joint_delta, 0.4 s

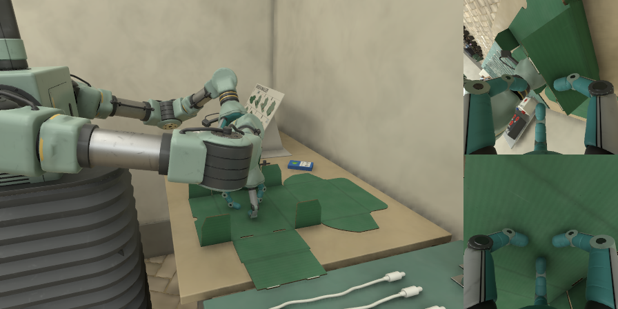R joints 79 15 -90 84 -133 104 128, 526 -37 1, 0 -1 -100, 3 100 -1, 41, tips 0 -30 131, 24 14 131, -24 14 131. L joints 66 28 -46 93 -123 107 111, 531 44 163, -1 -64 -77, 2 77 -64, 47, tips 0 31 133, 27 -16 132, -27 -16 132. Torso joints 309. Base. Camera 287 -734 441, 26 90 -34, 96 -28 -3

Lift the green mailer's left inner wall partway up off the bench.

R497500500498502497498536t500480515i519511514m481511514 L553510476492499544495548t500533516i522487514m478487514 B500500500
